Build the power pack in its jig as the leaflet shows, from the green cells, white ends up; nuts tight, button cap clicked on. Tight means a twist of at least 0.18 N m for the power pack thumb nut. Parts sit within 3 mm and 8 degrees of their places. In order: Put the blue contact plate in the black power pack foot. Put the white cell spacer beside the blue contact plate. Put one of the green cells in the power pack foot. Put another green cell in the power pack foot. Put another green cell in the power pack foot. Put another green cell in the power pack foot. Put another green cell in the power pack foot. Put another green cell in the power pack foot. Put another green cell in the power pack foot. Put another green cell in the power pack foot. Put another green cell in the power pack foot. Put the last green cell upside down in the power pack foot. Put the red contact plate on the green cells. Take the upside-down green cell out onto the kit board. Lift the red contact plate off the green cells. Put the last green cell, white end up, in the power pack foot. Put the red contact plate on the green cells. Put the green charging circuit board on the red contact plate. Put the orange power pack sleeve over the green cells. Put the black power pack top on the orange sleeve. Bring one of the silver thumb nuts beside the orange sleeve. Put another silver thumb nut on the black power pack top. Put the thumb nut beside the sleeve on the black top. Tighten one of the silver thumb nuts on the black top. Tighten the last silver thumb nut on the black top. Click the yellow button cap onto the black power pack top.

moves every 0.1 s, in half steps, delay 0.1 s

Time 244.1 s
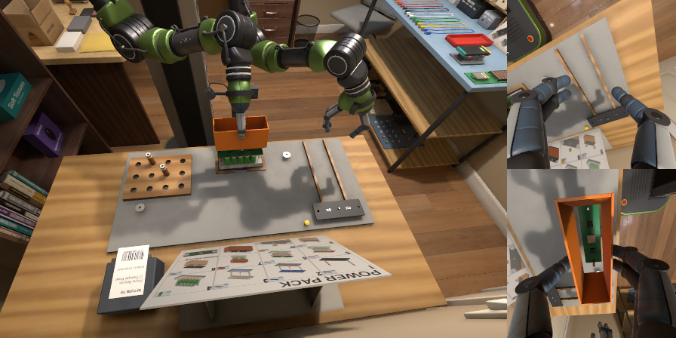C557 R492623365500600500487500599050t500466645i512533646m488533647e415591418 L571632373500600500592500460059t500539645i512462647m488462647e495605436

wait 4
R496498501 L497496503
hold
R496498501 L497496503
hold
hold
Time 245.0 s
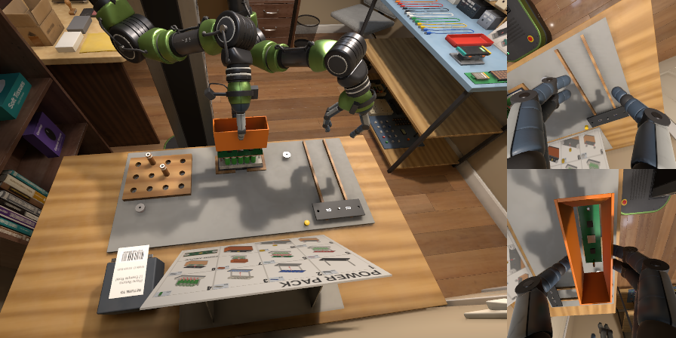C557 R492623365500600500487500599050t500466645i512533646m488533647e415591418 L571632373500600500592500460059t500539645i512462647m488462647e495605436

R493510501503500500500
R490524501
R489540503
R492546503
R494538503
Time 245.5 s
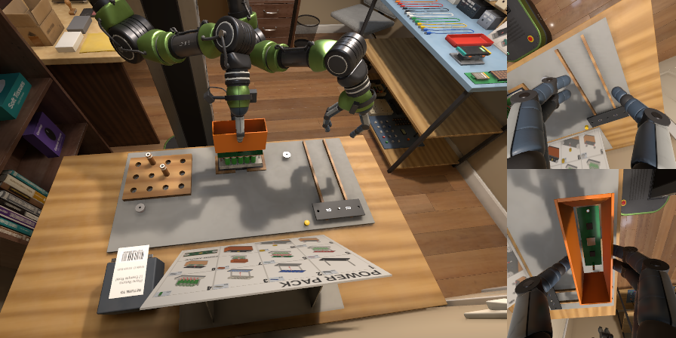C557 R491626365499600501487499599050t500466645i512533646m488533647e414592418 L571632373500600500592500460059t500539645i512462647m488462647e495605436

R499524501
hold
hold
hold
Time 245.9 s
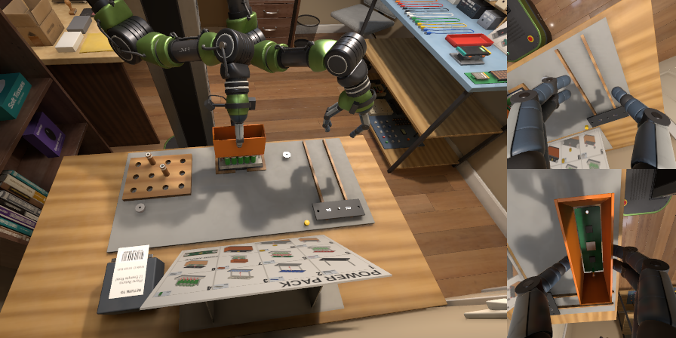C557 R491632365499600502487498599050t500466645i512533646m488533647e412593418 L571632373500600500592500460059t500539645i512462647m488462647e495605436

R497498503t500512498
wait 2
R499500501
R499500501501500499500
R499502501
R499502501
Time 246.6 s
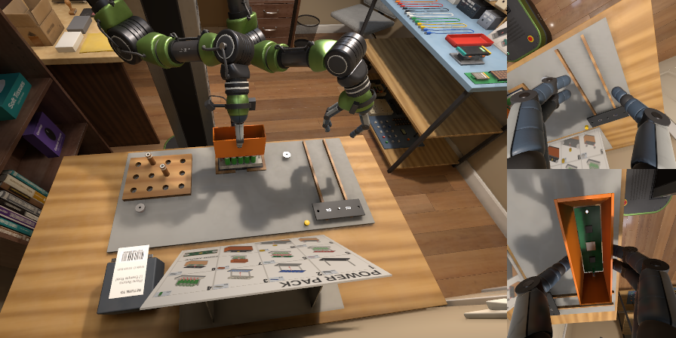C557 R491632365499600501487498599050t500466645i512533646m488533647e412593418 L571632373500600500592500460059t500539645i512462647m488462647e495605436

R499504501
R497508503
R497520503
R497534503
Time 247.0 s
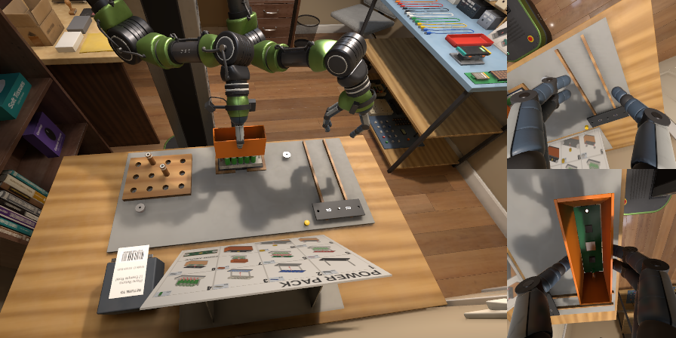C557 R491633365500600502487498599050t500466645i512533646m488533647e412593418 L571632373500600500592500460059t500539645i512462647m488462647e495605436

R497548503
R499556501
R496558501
R497556500
